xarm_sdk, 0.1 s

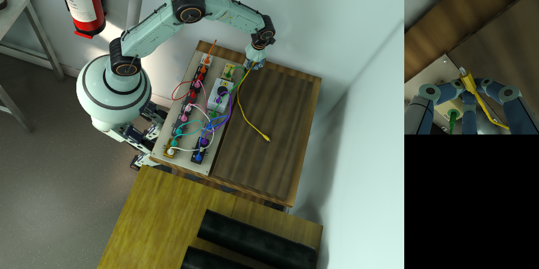R 447 239 871, 0 1 -100, 41 -91 -1, 2, tips 0 -12 148, 7 4 147, -7 0 147. Base. Camera 440 -784 2196, -7 43 -90, 95 31 8
arm.set_servo_cartesian([446.9, 239.1, 870.6, -179.5, 0.0, 24.4])
arm.set_gripper_position(13)
arm.move_thumb(0.0, -11.9, 147.6)
arm.move_index(7.4, 4.4, 147.3)
arm.move_middle(-6.9, -0.4, 146.6)
base.move(0.0, 0.0, 0.0)

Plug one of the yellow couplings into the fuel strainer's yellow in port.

arm.set_servo_cartesian([474.9, 226.3, 865.4, -179.6, -0.2, 23.9])
arm.set_gripper_position(1)
arm.move_thumb(0.0, -10.1, 146.9)
arm.move_index(7.0, 4.0, 147.1)
arm.move_middle(-5.5, -1.0, 146.3)
base.move(-0.1, -0.1, 0.0)
